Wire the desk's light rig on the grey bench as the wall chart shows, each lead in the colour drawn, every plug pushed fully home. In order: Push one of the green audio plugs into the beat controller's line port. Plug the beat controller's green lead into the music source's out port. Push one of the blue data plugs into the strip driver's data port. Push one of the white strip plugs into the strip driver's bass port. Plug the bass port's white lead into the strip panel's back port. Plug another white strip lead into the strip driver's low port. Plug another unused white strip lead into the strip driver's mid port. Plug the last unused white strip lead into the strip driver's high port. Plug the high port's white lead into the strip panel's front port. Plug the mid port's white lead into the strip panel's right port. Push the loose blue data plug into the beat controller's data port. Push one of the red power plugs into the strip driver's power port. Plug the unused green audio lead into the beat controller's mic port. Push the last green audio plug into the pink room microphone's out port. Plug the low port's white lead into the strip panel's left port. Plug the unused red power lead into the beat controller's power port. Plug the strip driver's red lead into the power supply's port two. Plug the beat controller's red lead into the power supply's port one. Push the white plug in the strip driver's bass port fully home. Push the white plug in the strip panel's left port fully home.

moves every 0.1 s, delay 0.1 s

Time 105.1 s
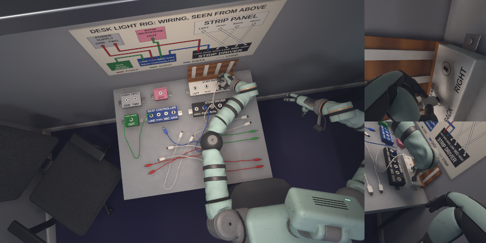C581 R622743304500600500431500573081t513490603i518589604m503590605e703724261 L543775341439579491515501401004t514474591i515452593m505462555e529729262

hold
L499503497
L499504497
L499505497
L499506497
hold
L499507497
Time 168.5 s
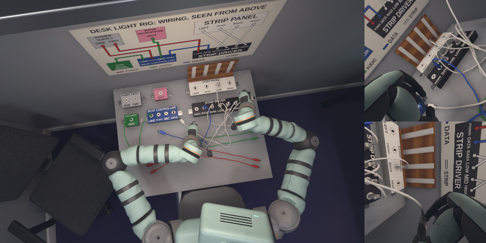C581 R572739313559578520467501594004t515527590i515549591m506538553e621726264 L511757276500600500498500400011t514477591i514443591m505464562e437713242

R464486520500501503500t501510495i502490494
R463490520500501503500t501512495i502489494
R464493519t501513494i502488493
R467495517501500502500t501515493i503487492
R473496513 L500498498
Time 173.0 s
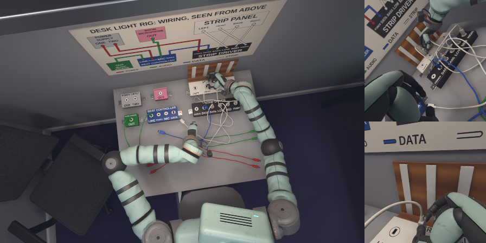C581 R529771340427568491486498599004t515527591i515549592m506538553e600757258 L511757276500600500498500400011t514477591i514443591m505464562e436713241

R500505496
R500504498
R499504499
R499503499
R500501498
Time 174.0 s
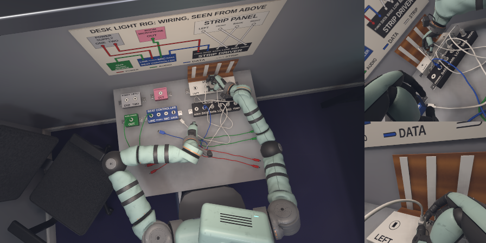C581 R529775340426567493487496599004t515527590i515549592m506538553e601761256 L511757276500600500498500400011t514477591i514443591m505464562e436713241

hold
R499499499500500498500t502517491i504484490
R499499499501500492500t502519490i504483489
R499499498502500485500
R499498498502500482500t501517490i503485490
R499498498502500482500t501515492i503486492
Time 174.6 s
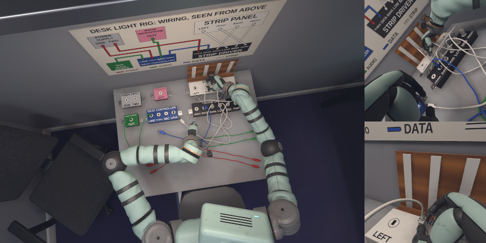C581 R529775339435576494486496599003t515527591i515549592m506538553e600758258 L511757276500600500498500400011t514477591i514443591m505464562e436713241

R500498498503500481500t501514493i503487493
R500498499503500483500t500509496i501491496m500500499
R500498499502500490500t500511495i502489494
R500499499500500496500t500510495i502490494
hold
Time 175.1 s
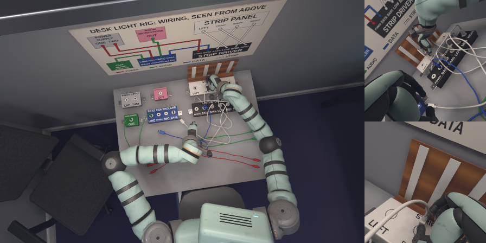C581 R529775339460592497485496599003t515527591i515549592m506538552e597753261 L511757276500600500498500400011t514477591i514443591m505464562e436713241

R501499499500500500500t500512494i502488493m500500501
Rt501516491i503485490
R501500498501500502500t502523485i503479484
R500501498501500503500t503527481i501477480
R501503498501500503500t504528480i504475478
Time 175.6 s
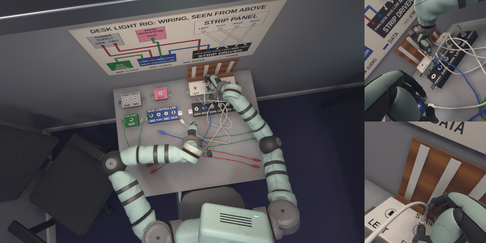C581 R530775339460592498485496599003t515527591i517549592m506538553e597753261 L511757276500600500498500400011t514477591i514443591m505464562e436713241

R502504499502500503500
R502505499502500503500t505528479
R501505499501500503500
R501505499
R500506499500500501500
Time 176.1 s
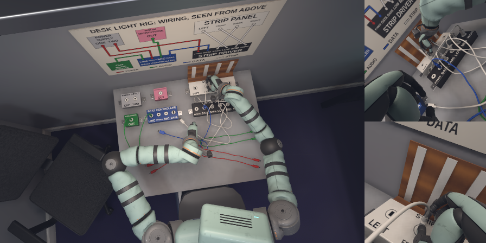C581 R530776339455589500486492599003t514527591i516549592m506538553e599755260 L511757276500600500498500400011t514477591i514443591m505464562e436713241

R500506499
R500507499
hold
R499507499
hold
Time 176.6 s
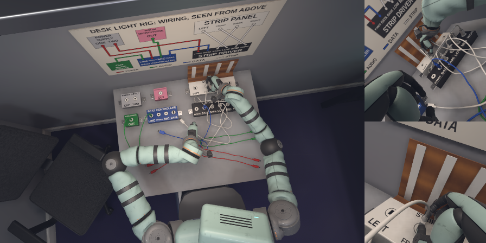C581 R530777339454589501486492599003t515528591i516549592m506538553e599756259 L511757276500600500498500400011t514477591i514443591m505464562e436714241

R500506499
R499507499
R499508499
R499509499
hold
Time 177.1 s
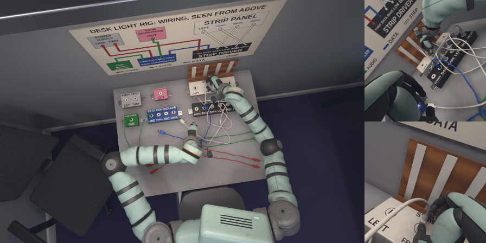C581 R530777339454589501486492599003t515528590i516550592m506538553e599756259 L511756276500600500498500400011t514477591i514443591m505464562e436713241

R499509499
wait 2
Re501500500
Re509490505
Re515481509
R499508499e514477510
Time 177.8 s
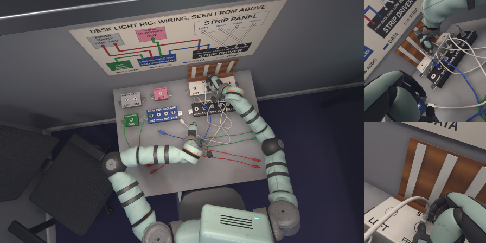C581 R530777339454589501486492599003t516529590i516551592m506538553e601754260 L511757276500600500498500400011t514477591i514443591m505464562e436714241

Re511475509
Rt503526482e508473509
Re505473508
Re502474508
R499508499e500477506
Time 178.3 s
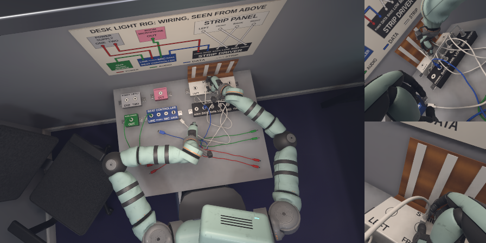C581 R530777339454589501486491599003t516529590i515551592m506538553e608738265 L511756276500600500498500400011t514477591i514443591m505464562e436714241

Re498488503
hold
hold
R500503499t502521487i504478484 L492495501500503500500
R500498499t500508497i501491496 L482490501500507500500
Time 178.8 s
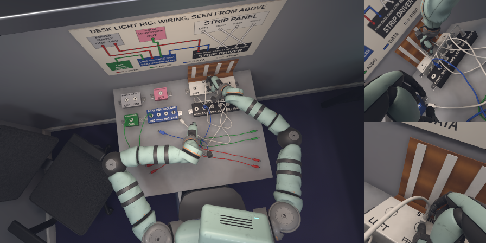C581 R530777339454589501486492599003t516529590i515551592m506538553e609731267 L511756276500600500498500400011t514477591i514443591m505464562e436714241

Rt500499500i500501500 L469484500500509500500
R500496499499500500500 L461479499500509500500
R503486498495500499500t500498499i500503500 L457478499500509500500
R505473498492499499500t500498499i500503500 L456479499500509500500
R503465493495496498500t499494501i499506500m500500501 L455480499499508501500e472498463
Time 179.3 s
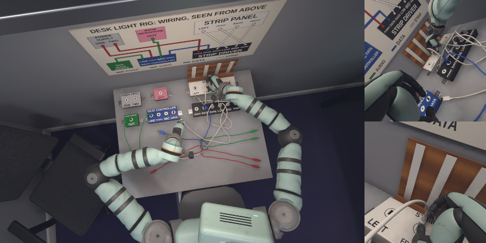C581 R530775339455589497486496599006t516527590i515552593m506538553e609728267 L494748277500600500482501402011t514477591i514443591m505464562e420712227

R499464488499492496500t499495501i499506500m500499505 L455481500499508501500
R495471487501488495500i499504499m500498506 L455483500500509500500
R493479488501484493500m500499506 L454487500500509500500
R492485488502483493500i500500499m500500505 L454493500500510501500
R491488488503483493500 L456500501500510501500
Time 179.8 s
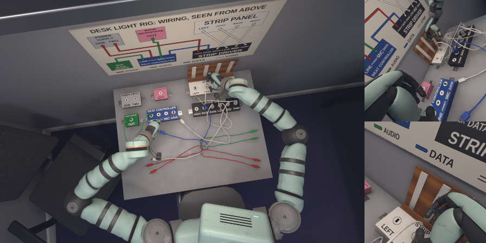C581 R530759334464593487469501595013t515521590i514558592m506536559e609719268 L469739277501600500466500406011t514477591i514443591m505464562e406708205

R491491487503483493500 L470508500500507500500
R490492487504482493500 L485513499500504501500
R490493487504482494500 L495509499
R491494487504483494500
R491495486505483494500
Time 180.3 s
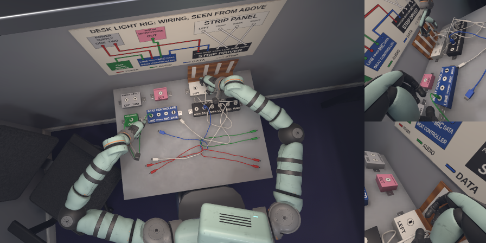C581 R524755328482597485439501579013t515521590i514558591m506537562e605717269 L454743277500600500456500410011t514477591i514443591m505464562e403709196

R490496486506483495500 L501499499
R489497486506483495500
R489498486506483495500
R490499486506484496500
R490499486506484497500
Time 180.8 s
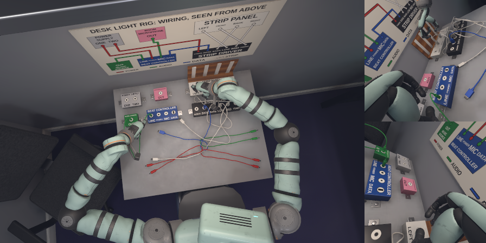C581 R519754321496600492417501555013t515521590i514558591m506537562e600717270 L454743277499600500456500410011t514477591i514443591m505464562e403709196

R490500485507483497500
R491500485507483497500
R491501486507483498500
R490502486507483498500
R491503486507483498500
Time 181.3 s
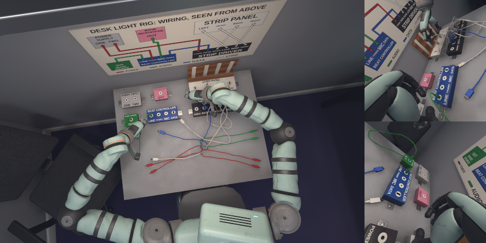C581 R513754314502600506403501526013t515521590i514558591m506537562e597719270 L454743277499600500456500410011t514477591i514443591m505464562e403709196

R491503486507483499500e495505500
R491504486508483500500e496506500
R491505487508483501500
R491505487507483501500
R492506487507483501500
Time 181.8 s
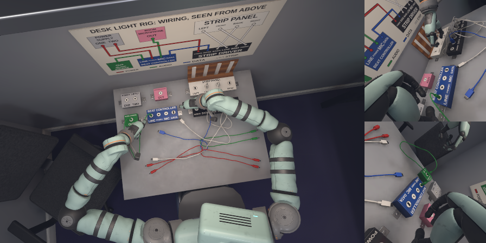C581 R507757307499598521400501494013t515521590i514558591m506537562e595723270 L454743277500600500456500410011t514477591i514443591m505464562e403709196

R493507487508483502500
R493508487508483502500
R493509488507483502500
R493511489507483503500
R493512489507483504500
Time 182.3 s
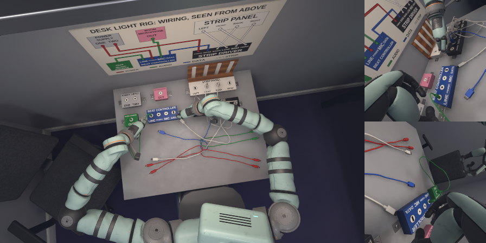C581 R502762301488594533408501462013t515521590i514558591m506537562e594729269 L454743277499600500456500410011t514477591i514443591m505464562e403709196

R494513489506483504500
R496515491506483505500
R497518492506485505500
R498519494504490503500
R498517496502495501500
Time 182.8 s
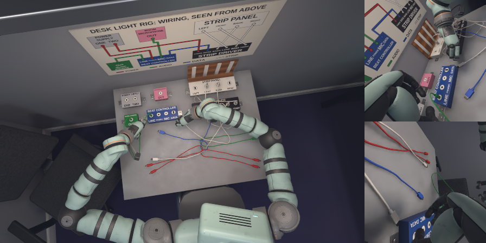C581 R498771296469587537424501435013t515521590i514558591m506537562e593740267 L454743277500600500456500410011t514477591i514443591m505464562e403709196

R500510498
hold
hold
hold
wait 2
L503498499
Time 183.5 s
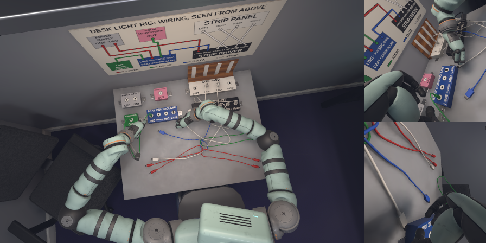C581 R497776296467587537427501431013t515521590i514558591m506537562e592743266 L454743277499600500456500410011t514477591i514443591m505464562e403709196

hold
R502499499
hold
hold
R502502498503499504500
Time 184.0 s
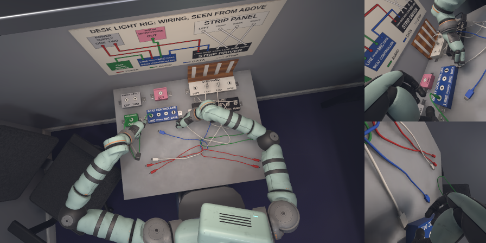C581 R497776296467587537427501431013t515521590i514558591m506537562e592743265 L455743277500600500456500410011t514477591i514443591m505464562e403709196

R503507497505498507500
R504509497506498508500 L502499499
R504509497507498508500
R503513497508498508500
R503516497508498508500
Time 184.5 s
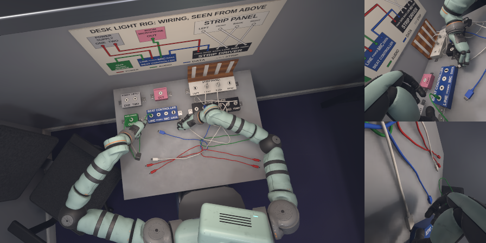C581 R498780295455577544430499429013t515521590i514558591m506537562e597751262 L455743277500600500456500410011t514477591i514443591m505464562e403709196

R502512498
R501506499
hold
R501499498
hold
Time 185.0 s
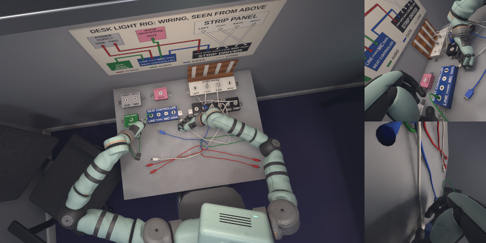C581 R498785295450572548431500428013t515521590i514558591m506537562e599757258 L455743277500600500456500410011t514477591i514443591m505464562e403709196

hold
Rt500503500i500498500
Rt500505500i500495500
hold
Ri501495500
Ri501495500
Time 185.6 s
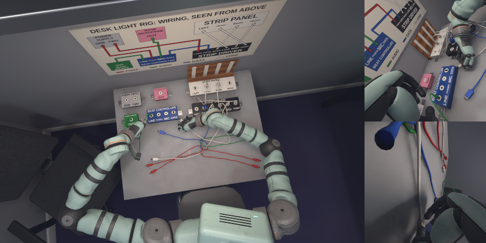C581 R498785295450572548431500428007t515526590i515554591m506537562e599757258 L455743277500600500456500410011t514477591i514443591m505464562e403709196

Rt500501500i501495500
Rt500502500i500495500
Rt500500499i500499499
Rt500504497i500496497m500500499
Rt501508496i502493496m500500497
Rt501508496i501492496
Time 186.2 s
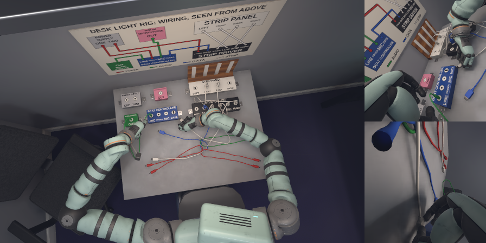C581 R498785295450572548431500428004t514526590i515549591m506537562e599757258 L455743277500600500456500410011t514477591i514443591m505464562e403709196

Rt501510496i502491496m500500497
Rm500500497 L501498499
hold
Ri501490495m500500497
R501498500t502512495i501489494
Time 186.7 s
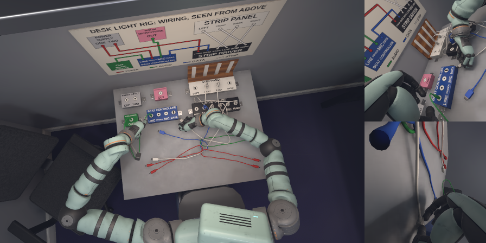C581 R498785295450572548431500428003t515527590i517549591m506537557e599757258 L455743277500600500456500410011t514477591i514443591m505464562e403709196

R502493499t502514493i502487492m500500498
R503485499501500500500m500500498
R508472499501501500500t502515492i501486492m500501498
R513461499500503500500t502516491 L499498498
R517458500499507499500 L490498493
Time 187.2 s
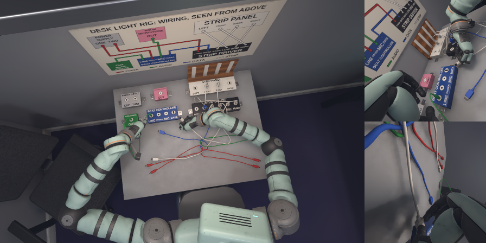C581 R500779295451572549430500429003t515527591i515548591m506537554e601754260 L455743277500600500456500410011t514477591i514443591m505464562e403709196

R521459500498511498500 L481498489500499500500
R524462500497514498500t501511494i502490494 L483499489500495500500
R526466501496515498500t501510495 L493500492500491500500
R522475503497513499500t499501503i499500503m500499509 L508500499500491500500
R511488502t499502502 L510499502500495500500
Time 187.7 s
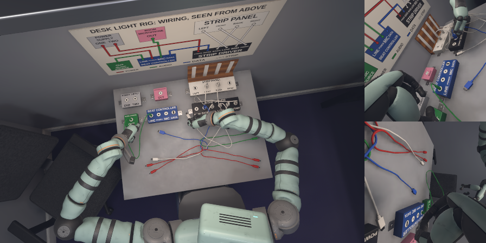C581 R512758295464575555416500445000t515534588i516542589m506538553e613741263 L448743273500600500462500407011t514477591i514443591m505464562e402705188

R503497501t500503501
Rt501504498i501495498
Ri501495497m500500497 L501498499
Rt501502498i501497498m500500497
L501498499
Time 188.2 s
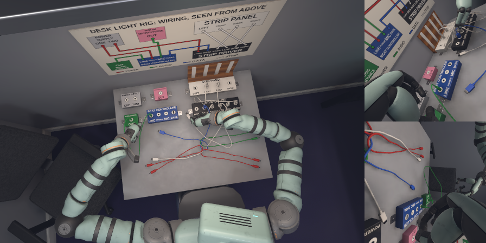C581 R514756296468576556413500450000t515534591i516543592m506537561e615739264 L451744274500600500466500406011t514477591i514443591m505464562e402706190

Rt500503499m500500498
R501499499498500499500t500501499i500500499m500500499
R500500499495499497500t499495500i499507500m500500502
R500502497491499495500t500490501i499512500m499500504
R500505496488498493500t500489500i498512500
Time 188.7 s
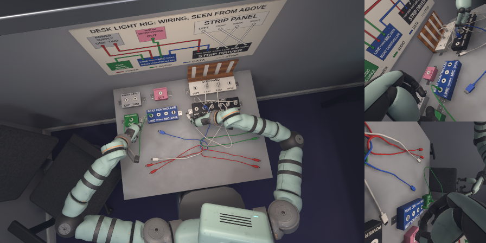C581 R514756296469579553414500450000t515533590i516544591m506536558e614738264 L451743274500600500466500406011t514477591i514443591m505464562e402706190

R500509496487498492500t500493500i499507500
R499511495487498492500i499503500m500500501
R499512495487498492500
R499514495487498491500
R500515495487499491500
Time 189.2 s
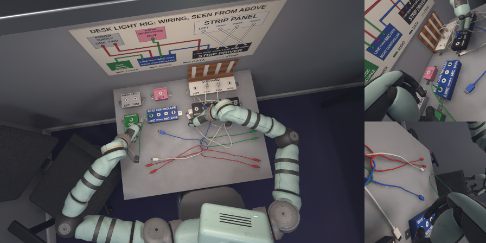C581 R514763293480593531415500447010t514523590i515556592m505536562e607734267 L451744274500600500466500406011t514477591i514443591m505464562e402706190

R500517494487499492500
R499519494487498492500
R499521495487498491500
R500519497490499493500
R500516498494499496500
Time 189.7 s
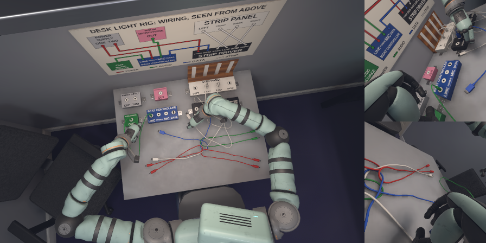C581 R514774290496600506417500444011t514523590i514556592m505536562e597734268 L451744274500600500466500406011t514477591i514443591m505464562e402706190

R501509498497499498500 L502498499
hold
R501499499
hold
R501499499
R501506499
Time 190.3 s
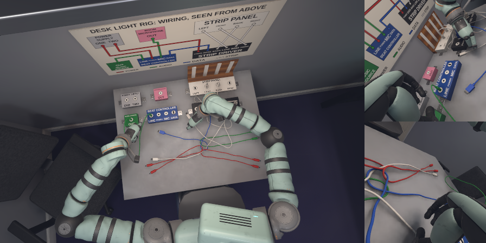C581 R514779290500600500418500443011t514523590i514556592m505536562e593736268 L451743274500600500466500406011t514477591i514443591m505464562e402706190

R500516499501501500500
R500518498
R501513499
R502508499
R501505499
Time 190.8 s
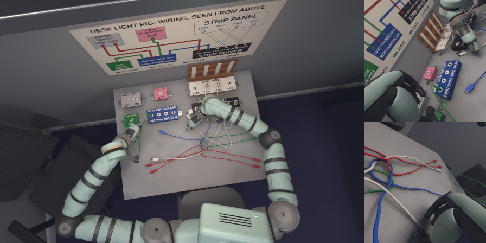C581 R513786290500600500417500444011t514523590i514556592m505536562e593740267 L451744274500600500466500406011t514477591i514443591m505464562e402706190

hold
hold
hold
Rt500504500i500497501
Rt500505500i500496501
Ri500496501
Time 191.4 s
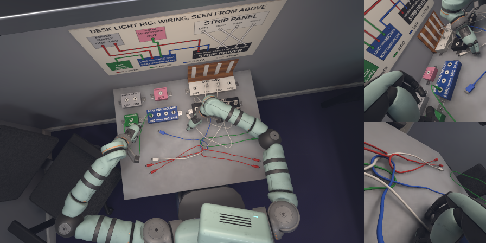C581 R513787290500600500417500444010t514524590i515555591m505536562e593741266 L451744274500600500466500406011t514477591i514443591m505464562e402706190

Ri500495500
Ri500495500
Rt500501500i500495500
Rt500502500i500496500
Rt500503500i500496500
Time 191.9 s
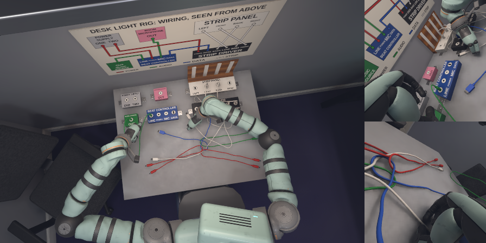C581 R513787290500600500417500444001t514528590i515548591m505536562e593741266 L451744274500600500466500406011t514477591i514443591m505464562e402706190

Rt500504500i500496500
Rt500504500i500496500
Rt500504500i500496500
Rt500504499i501496499
Rt500501499i500499500
Rt501505497i501496497m500500499
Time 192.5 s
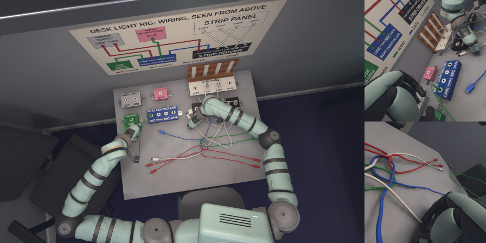C581 R513787290500600500417500444000t514531591i516544592m505536562e593741266 L451743274500600500466500406011t514477591i514443591m505464562e402706190

Rt501508495i501493495m500500497
Rt501511494i502491494
Rm500500497
Rm500500497
hold
Rm500500497
hold
R501497499m500500498
R501491499500499500500m500500498
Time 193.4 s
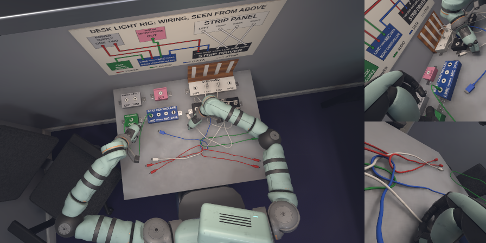C581 R513787290500600500417500444000t515532591i516544591m505537556e593741266 L451744274500600500466500406011t514477591i514443591m505464562e402706190

R501487497
R498492490m500501498
R496498483
R496501481
R495501480
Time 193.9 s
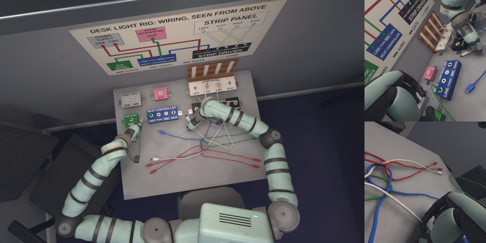C581 R512785286500600501418501443000t515532591i516544591m505537553e594740267 L451743274500600500466500406011t514477591i514443591m505464562e402706190

R493501474
R493501472
R497500482
R500499494
hold
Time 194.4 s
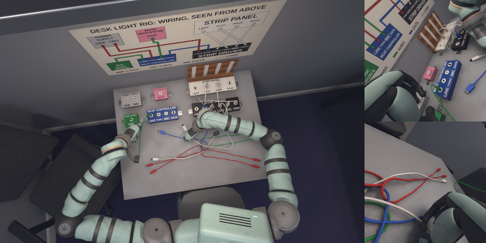C581 R509786274500600501418501443000t515532591i516544591m505538553e595742266 L451743274500600500466500406011t514477591i514443591m505464562e402706190

hold
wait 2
Rt501509495i502492495
Rt501504497i501498498m500500502
R501499499499500501500t500496499i499507500m500499504
Rt500491500i499511500m500499508
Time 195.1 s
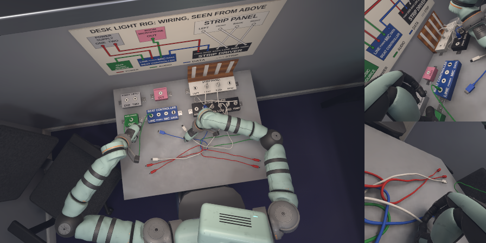C581 R509786274500600500418500443000t515532590i516544591m505537554e595742266 L451743274500600500466500406011t514477591i514443591m505464562e402706190

R501498499500500500500t500490501i498512501m500499507
R501497499t500494501i499507501
R501491499m500500503
R501483499
R501475499
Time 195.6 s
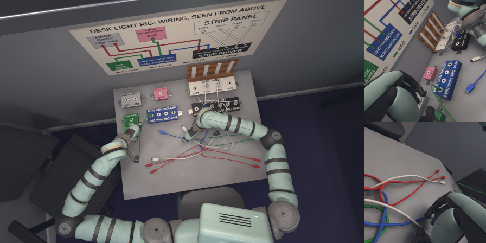C581 R509783274500600500418499443010t515523591i514556592m505536562e595741266 L451744274500600500466500406011t514477591i514443591m505464562e402706190

R501471499
R501480499
R501492499
hold
hold
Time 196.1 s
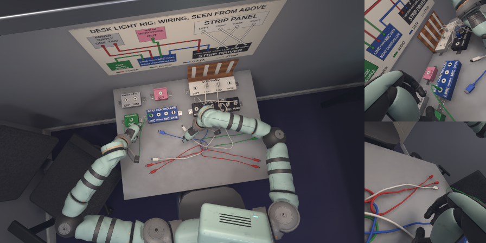C581 R509775274500600500418500443011t515523591i514556592m505536563e595736268 L451744274500600500466500406011t514477591i514443591m505464562e402706190

hold
hold
R501487500t500498500i500502500
R500474501501500500500
R498466504504501502500
R496465507508501505500e501480503
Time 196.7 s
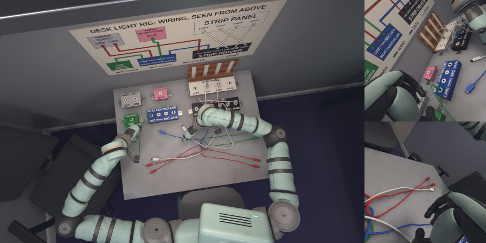C581 R508768275499600501418500443013t515522591i514558592m505536563e595732269 L451744274500600500466500406011t514477591i514443591m505464562e402706190

R494478510511501508500e504491501
R493494512513501509500
R494508512514502510500
R494516512515502510500
R494523511515502510500
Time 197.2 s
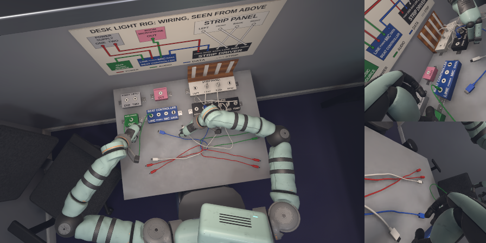C581 R504763282484596524416500446013t515521591i514558592m505536563e598730269 L451744274500600500466500406011t514477591i514443591m505464562e402706190

R495527509514502509500
R497526505511501507500
R499521501507500504500
R500511500504500502500
hold
